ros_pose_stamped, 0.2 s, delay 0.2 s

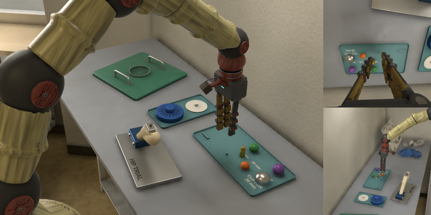R 666 158 1033, 6 2 -100, -4 100 1, 28. Base. Camera 53 -625 1759, 37 74 -56, 89 -45 0
pose: {position: {x: 0.6661, y: 0.1583, z: 1.0327}, orientation: {x: -0.021, y: 0.999, z: 0.008, w: 0.031}}
gripper: {position: 0.0282}
base: {forward: 0.0000, left: 0.0000, turn_left: 0.000}

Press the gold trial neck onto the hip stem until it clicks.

pose: {position: {x: 0.7194, y: 0.1432, z: 0.9837}, orientation: {x: -0.013, y: 1.000, z: -0.002, w: 0.001}}
